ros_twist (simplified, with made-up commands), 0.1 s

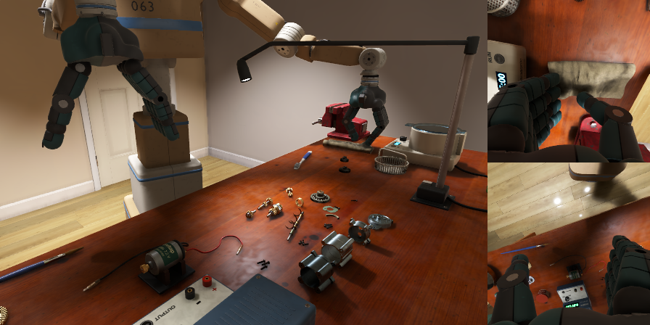R 662 -241 968, 0 0 -100, 0 100 0, 156, tips 0 -96 181, 43 93 184, 14 93 184, -14 93 184, -43 93 184. L 494 617 809, 1 0 -100, -86 -51 -1, 31, tips 0 29 180, 43 -27 183, 14 -27 183, -14 -27 183, -43 -27 183. Camera 1247 -300 1094, -83 46 -33, 48 87 0

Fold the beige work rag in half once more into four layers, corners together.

right_twist: {linear: {x: 0.000, y: 0.000, z: 0.000}, angular: {x: 0.00, y: 0.00, z: 0.00}}
right_gripper: {position: 0.156}
right_thumb: {thumb_x: 0.000, thumb_y: 0.000, thumb_z: 0.000}
right_index: {index_x: 0.000, index_y: 0.000, index_z: 0.000}
right_middle: {middle_x: 0.000, middle_y: 0.000, middle_z: 0.000}
right_ring: {ring_x: 0.000, ring_y: 0.000, ring_z: 0.000}
right_little: {little_x: 0.000, little_y: 0.000, little_z: 0.000}
left_twist: {linear: {x: 0.045, y: -0.023, z: 0.054}, angular: {x: 0.02, y: -0.11, z: 0.00}}
left_gripper: {position: 0.036}
left_thumb: {thumb_x: 0.000, thumb_y: 0.000, thumb_z: 0.000}
left_index: {index_x: 0.000, index_y: 0.000, index_z: 0.000}
left_middle: {middle_x: 0.000, middle_y: 0.000, middle_z: 0.000}
left_ring: {ring_x: 0.000, ring_y: 0.000, ring_z: 0.000}
left_little: {little_x: 0.000, little_y: 0.000, little_z: 0.000}
